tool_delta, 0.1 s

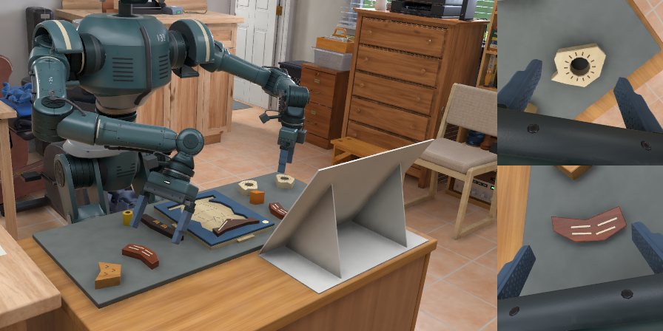R -167 559 1064, -29 84 -46, -85 0 53, 109. L 149 552 1529, -6 100 2, 30 0 95, 82. Base. Camera 633, 2 35 94, 100 -7 0

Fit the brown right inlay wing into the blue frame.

R522510520502509495500 L500500500 B500500500
